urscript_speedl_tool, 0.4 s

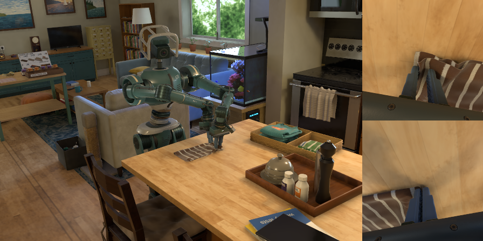R 136 828 1955, 7 97 -25, 85 7 52, 3. L 170 823 1872, -10 99 11, -85 -3 -52, 17. Base. Camera 843, -2 33 94, 100 5 0

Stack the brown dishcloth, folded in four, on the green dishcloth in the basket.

speedl(in_tool([0.000, 0.000, 0.000, 0.00, 0.00, 0.00]), a=5) # right
rq_move(255) # right
speedl(in_tool([0.000, -0.009, -0.002, 0.00, 0.00, 0.00]), a=5) # left
rq_move(196) # left
set_base([0.000, 0.000, 0.000])
